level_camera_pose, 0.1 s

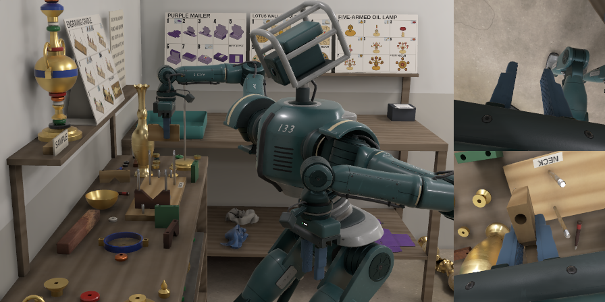R -204 482 2056, 0 100 0, -3 0 -100, 16. L 183 558 1157, 1 100 0, -49 0 87, 30. Base. Camera 1420, 0 25 97, 100 -1 0
R449621764500600500497500400016 L546640539501600500451500587030 B500500500

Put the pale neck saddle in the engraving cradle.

R449621763500600500497500400000
